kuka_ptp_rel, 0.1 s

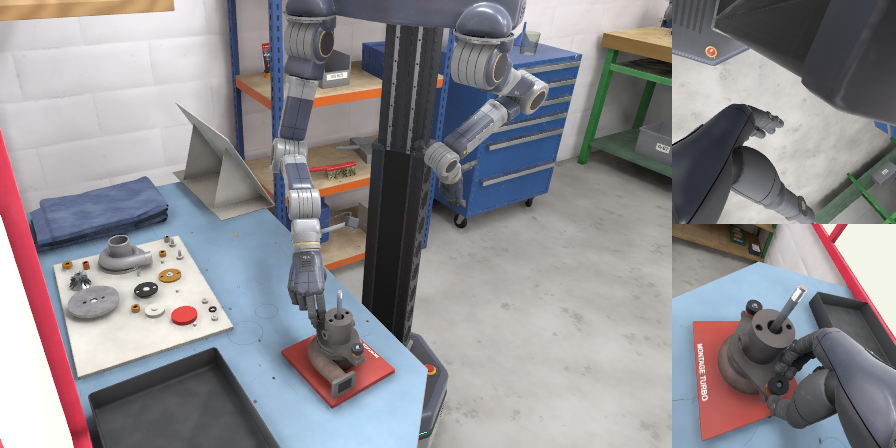R joints 8 17 -44 77 11 -52 15, 484 25 104, -5 14 -99, 92 38 0, 26, tips 15 26 124, 24 67 125, 6 67 125, -10 40 63, -21 39 57. L joints -17 -62 -17 120 0 -103 0, -147 185 189, -91 39 -14, -2 29 96, 96, tips 15 12 123, 21 -106 124, 4 -106 125, -13 -107 122, -28 -104 102. Torso joints 716. Base. Camera 1327 423 869, -79 -35 -50, -42 91 3

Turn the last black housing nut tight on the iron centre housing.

R: GRIP(25.4)
R: SET_little({little_x -0.1, little_y -0.1, little_z 1.2})
